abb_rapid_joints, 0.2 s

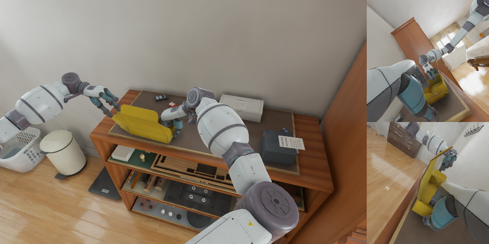R joints 101 40 -70 82 106 -67 -53, 803 -107 34, 2 8 -100, 5 100 8, 0, tips 21 44 152, 25 68 154, 9 56 76. L joints 90 42 -51 68 138 -78 -80, 814 185 100, -2 -64 -77, 3 77 -64, 51, tips 21 1 153, 22 -86 155, 9 -54 93. Torso joints 391. Base. Camera 193 -401 715, 69 26 -68, 31 -95 -5
T_ROB_R: MoveAbsJ [101.2,39.8,-70.0,82.1,106.1,-67.3,-53.3], vmax, fine, tool0;
T_ROB_R: g_MoveTo 0.0;
T_ROB_R: Set_thumb [20.8,43.7,152.5];
T_ROB_R: Set_index [24.7,68.2,153.8];
T_ROB_R: Set_middle [8.8,56.3,76.3];
T_ROB_L: MoveAbsJ [90.0,41.8,-51.0,67.7,137.7,-77.6,-80.0], vmax, fine, tool0;
T_ROB_L: g_MoveTo 50.9;
T_ROB_L: Set_thumb [21.2,1.3,153.5];
T_ROB_L: Set_index [22.4,-85.9,154.6];
T_ROB_L: Set_middle [8.6,-54.3,93.0];
Set_torso [391.2];
Set_base [0.0,0.0,0.0];

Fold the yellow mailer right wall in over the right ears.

T_ROB_R: MoveAbsJ [100.5,39.3,-70.3,81.2,106.2,-67.3,-54.0], vmax, fine, tool0;
T_ROB_R: Set_thumb [22.7,55.2,149.2];
T_ROB_R: Set_index [25.7,61.0,150.8];
T_ROB_R: Set_middle [8.7,55.6,79.1];
T_ROB_L: MoveAbsJ [90.7,42.6,-51.0,65.0,136.8,-80.6,-81.1], vmax, fine, tool0;
T_ROB_L: g_MoveTo 34.0;
T_ROB_L: Set_thumb [21.7,-8.7,154.0];
T_ROB_L: Set_index [23.4,-80.4,154.0];
T_ROB_L: Set_middle [8.6,-54.3,91.1];
Set_torso [390.1];
